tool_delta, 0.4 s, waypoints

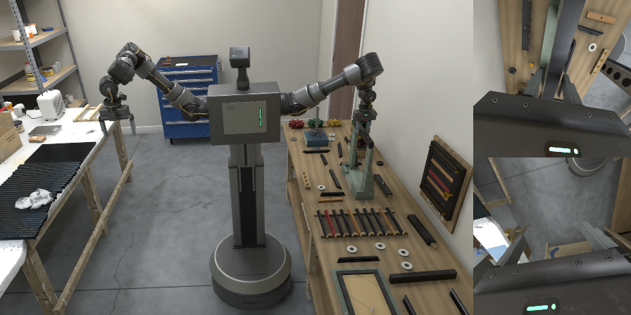R -529 644 1380, 0 100 0, 100 0 1, 110. L 645 883 1783, 0 100 0, -100 0 0, 39. Base. Camera 2001, -2 49 87, 100 5 0

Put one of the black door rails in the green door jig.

R500500500 L500500500500500500461 B500500500
